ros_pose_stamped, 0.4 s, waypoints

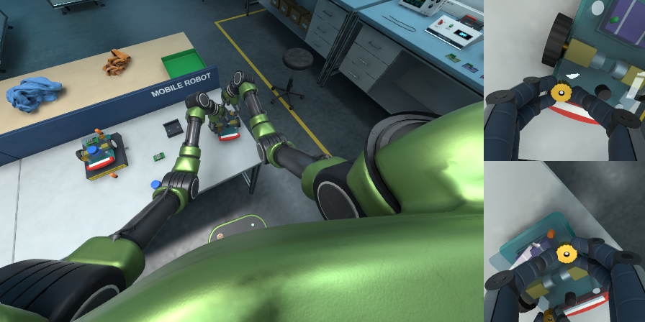R 718 -175 924, 0 0 -100, -53 -85 0, 14, tips 0 -15 143, 12 16 146, -12 15 146. L 633 -85 924, 0 0 -100, 21 -98 0, 15, tips 0 15 145, 12 -17 146, -12 -16 146. Base. Camera 93 -21 1633, 41 -14 -90, -33 -94 0
right_pose: {position: {x: 0.7176, y: -0.1747, z: 0.9236}, orientation: {x: -0.962, y: 0.273, z: 0.000, w: 0.001}}
right_gripper: {position: 0.0140}
right_thumb: {thumb_x: 0.0000, thumb_y: -0.0155, thumb_z: 0.1435}
right_index: {index_x: 0.0115, index_y: 0.0158, index_z: 0.1455}
right_middle: {middle_x: -0.0115, middle_y: 0.0155, middle_z: 0.1456}
left_pose: {position: {x: 0.6329, y: -0.0847, z: 0.9236}, orientation: {x: 0.994, y: 0.107, z: 0.000, w: 0.001}}
left_gripper: {position: 0.0147}
left_thumb: {thumb_x: 0.0000, thumb_y: 0.0152, thumb_z: 0.1448}
left_index: {index_x: 0.0115, index_y: -0.0171, index_z: 0.1461}
left_middle: {middle_x: -0.0115, middle_y: -0.0161, middle_z: 0.1456}
base: {forward: 0.0000, left: 0.0000, turn_left: 0.000}

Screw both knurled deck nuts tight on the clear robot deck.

right_pose: {position: {x: 0.7180, y: -0.1740, z: 0.9237}, orientation: {x: -0.958, y: 0.286, z: -0.004, w: 0.002}}
right_gripper: {position: 0.0000}
right_thumb: {thumb_x: 0.0000, thumb_y: -0.0040, thumb_z: 0.1385}
right_index: {index_x: 0.0115, index_y: 0.0057, index_z: 0.1420}
right_middle: {middle_x: -0.0115, middle_y: 0.0060, middle_z: 0.1421}
left_pose: {position: {x: 0.6330, y: -0.0852, z: 0.9231}, orientation: {x: 0.997, y: 0.078, z: 0.000, w: 0.004}}
left_gripper: {position: 0.0001}
left_thumb: {thumb_x: 0.0000, thumb_y: 0.0068, thumb_z: 0.1416}
left_index: {index_x: 0.0115, index_y: -0.0093, index_z: 0.1436}
left_middle: {middle_x: -0.0115, middle_y: -0.0097, middle_z: 0.1435}
base: {forward: 0.0001, left: 0.0001, turn_left: 0.000}
